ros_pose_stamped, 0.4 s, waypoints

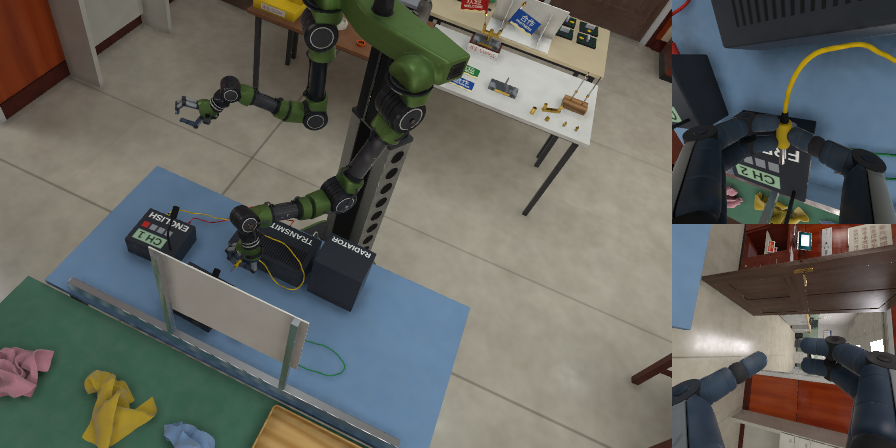R 528 -434 287, 87 -41 -26, 24 -11 96, 32, tips 0 -25 129, 12 24 131, -12 24 131. L 597 169 128, 21 -27 -94, -34 88 -33, 7, tips 0 12 128, 12 -13 131, -12 -12 131. Base. Camera 1063 1008 1631, -45 -43 -78, -81 57 16
right_pose: {position: {x: 0.5283, y: -0.4337, z: 0.2866}, orientation: {x: 0.671, y: 0.426, z: 0.326, w: 0.512}}
right_gripper: {position: 0.0319}
right_thumb: {thumb_x: 0.0000, thumb_y: -0.0251, thumb_z: 0.1290}
right_index: {index_x: 0.0115, index_y: 0.0239, index_z: 0.1305}
right_middle: {middle_x: -0.0115, middle_y: 0.0239, middle_z: 0.1307}
left_pose: {position: {x: 0.5974, y: 0.1692, z: 0.1280}, orientation: {x: -0.189, y: 0.967, z: -0.154, w: 0.076}}
left_gripper: {position: 0.0071}
left_thumb: {thumb_x: 0.0000, thumb_y: 0.0116, thumb_z: 0.1283}
left_index: {index_x: 0.0115, index_y: -0.0128, index_z: 0.1306}
left_middle: {middle_x: -0.0115, middle_y: -0.0123, middle_z: 0.1305}
base: {forward: 0.0000, left: 0.0000, turn_left: 0.000}

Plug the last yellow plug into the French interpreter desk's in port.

right_pose: {position: {x: 0.5282, y: -0.4335, z: 0.2866}, orientation: {x: 0.671, y: 0.426, z: 0.326, w: 0.512}}
right_thumb: {thumb_x: 0.0000, thumb_y: -0.0254, thumb_z: 0.1289}
right_index: {index_x: 0.0115, index_y: 0.0232, index_z: 0.1304}
right_middle: {middle_x: -0.0115, middle_y: 0.0231, middle_z: 0.1305}
left_pose: {position: {x: 0.6058, y: 0.1493, z: 0.0736}, orientation: {x: -0.228, y: 0.958, z: -0.163, w: 0.065}}
left_gripper: {position: 0.0000}
left_thumb: {thumb_x: 0.0000, thumb_y: 0.0026, thumb_z: 0.1233}
left_index: {index_x: 0.0115, index_y: -0.0032, index_z: 0.1258}
left_middle: {middle_x: -0.0115, middle_y: -0.0023, middle_z: 0.1245}
